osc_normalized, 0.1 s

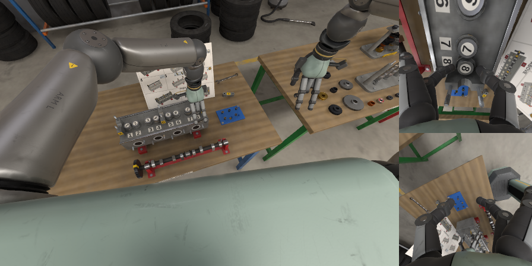R 492 -443 314, -1 0 -100, -99 17 1, 42, tips 0 -31 145, 23 103 129, 0 29 147, -23 102 129. L 574 -49 148, 0 0 -100, 99 16 0, 40, tips 0 30 145, 23 -97 134, 0 -28 146, -23 -98 134. Base. Camera 118 -11 782, 44 -6 -90, -13 -99 0

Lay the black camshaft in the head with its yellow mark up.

[0.000, 0.000, 0.000, 0.000, 0.000, 0.000, 0.33, 0.000, 0.000, 0.000, 0.000, 0.000, 0.000, 0.000, 0.000, 0.000, 0.000, 0.000, 0.000, 0.000, 0.000, 0.000, 0.000, 0.000, 0.000, 0.36, 0.000, 0.000, 0.000, 0.000, 0.000, 0.000, 0.000, 0.000, 0.000, 0.000, 0.000, 0.000, 0.000, 0.000, 0.000]
